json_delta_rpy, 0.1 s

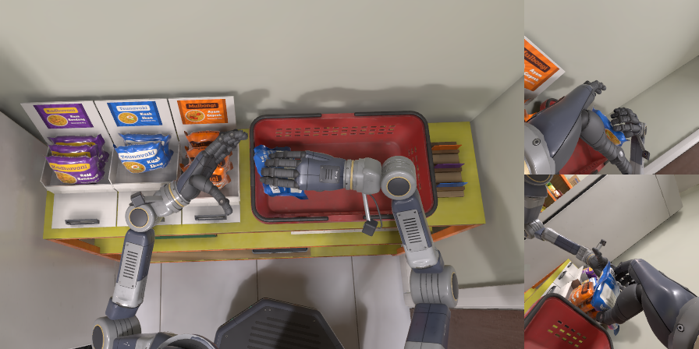R 483 119 1081, 10 68 -73, -28 72 63, 76, tips 15 1 124, 21 93 125, 4 91 125, -13 87 121, -28 88 109. L 466 206 1116, 2 -96 27, -99 -6 -15, 96, tips 15 33 110, 21 -126 111, 4 -127 112, -13 -127 108, -30 -122 87. Base. Camera 221 106 2061, 26 5 -96, 21 -98 0

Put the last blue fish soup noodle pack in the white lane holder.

{"right": {"position": {"x": -3.4, "y": 2.6, "z": 7.7}, "rotation": {"roll": 4.1, "pitch": 0.6, "yaw": -0.6}, "grip": 0.76}}
